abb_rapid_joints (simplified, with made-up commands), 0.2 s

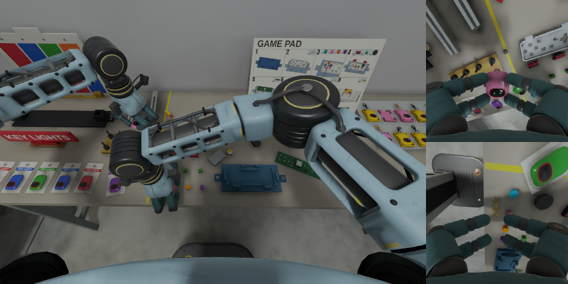R joints 86 -14 -103 89 88 -87 98, 295 114 814, 1 -17 -99, 100 9 0, 17, tips 18 -17 109, 19 17 109, -19 16 109, -19 -16 109. L joints 84 52 -86 101 86 -90 114, 482 228 881, 0 0 -100, -43 -90 0, 22, tips 18 19 107, 19 -19 107, -19 -18 106, -19 18 107. Torso joints 635. Base. Head 0 56. Camera 125 2 1322, 56 0 -83, 0 -100 0
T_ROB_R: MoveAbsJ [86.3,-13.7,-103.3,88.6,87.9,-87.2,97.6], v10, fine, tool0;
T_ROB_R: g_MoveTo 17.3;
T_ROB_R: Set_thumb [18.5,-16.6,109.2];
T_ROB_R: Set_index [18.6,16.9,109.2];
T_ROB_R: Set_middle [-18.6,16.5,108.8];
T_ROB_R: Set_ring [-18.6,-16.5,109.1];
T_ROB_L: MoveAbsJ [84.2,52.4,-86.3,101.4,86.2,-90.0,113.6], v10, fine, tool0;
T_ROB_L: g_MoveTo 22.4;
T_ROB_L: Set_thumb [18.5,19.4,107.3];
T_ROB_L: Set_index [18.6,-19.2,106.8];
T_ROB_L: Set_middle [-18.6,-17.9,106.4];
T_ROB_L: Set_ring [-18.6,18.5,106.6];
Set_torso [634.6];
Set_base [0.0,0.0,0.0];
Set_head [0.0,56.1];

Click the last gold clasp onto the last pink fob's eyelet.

T_ROB_R: MoveAbsJ [85.7,-14.1,-103.6,87.9,87.9,-87.1,99.4], v20, fine, tool0;
T_ROB_R: g_MoveTo 17.1;
T_ROB_R: Set_thumb [18.5,-17.2,109.3];
T_ROB_R: Set_index [18.6,17.1,109.3];
T_ROB_R: Set_middle [-18.6,16.4,109.1];
T_ROB_R: Set_ring [-18.6,-16.2,109.0];
T_ROB_L: g_MoveTo 7.4;
T_ROB_L: Set_thumb [18.5,10.4,102.2];
T_ROB_L: Set_index [18.6,-3.2,93.8];
T_ROB_L: Set_middle [-18.6,-4.9,98.4];
T_ROB_L: Set_ring [-18.6,3.9,94.7];
Set_head [-0.1,56.0];
